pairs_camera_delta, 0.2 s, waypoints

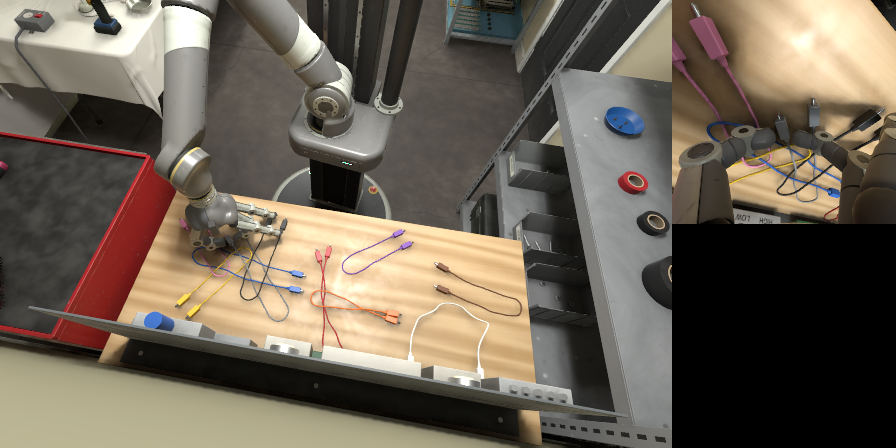R -277 45 870, 7 58 81, 94 -31 15, 20, tips 0 -23 158, 30 125 157, 0 20 160, -30 125 157. Base. Camera 1666, 3 -46 -89

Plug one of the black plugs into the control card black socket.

position x=+1 y=+4 z=+7 rotation rx=-0.1 ry=+0.9 rz=+1.8 grip=-1 thumb thumb_x=+0 thumb_y=-1 thumb_z=+0 index index_x=+0 index_y=+1 index_z=-1 middle middle_x=+0 middle_y=+1 middle_z=-1 ring ring_x=+0 ring_y=+0 ring_z=+0 | base forward=+0 left=+0 turn_left=+0.0
